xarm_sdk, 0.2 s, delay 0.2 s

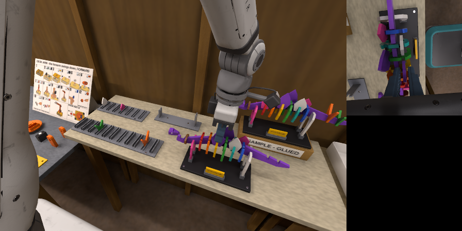R 468 -178 143, -1 2 -100, -100 0 1, 13. Base. Camera 109 -178 471, 74 29 -61, 37 -93 1
arm.set_servo_cartesian([468.0, -178.4, 143.3, 179.5, 0.9, -90.0])
arm.set_gripper_position(100)
base.move(0.0, 0.0, 0.0)

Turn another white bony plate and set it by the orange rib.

arm.set_servo_cartesian([469.8, -172.6, 197.1, 179.5, 0.9, -89.0])
arm.set_gripper_position(170)
base.move(0.1, 0.0, 0.0)
